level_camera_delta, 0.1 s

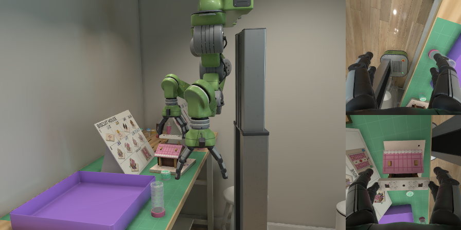R -12 332 1434, 0 100 0, 92 0 -39, 126, tips 18 -74 146, 18 74 146, -18 66 147, -18 -65 147. L 78 339 901, 0 100 0, -100 0 5, 126, tips 18 74 147, 18 -74 147, -18 -74 147, -18 74 147. Base. Camera 496, -1 16 99, 100 3 0

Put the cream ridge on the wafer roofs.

R499504501t500499500m500491502r500510502 L500500500 B500500500
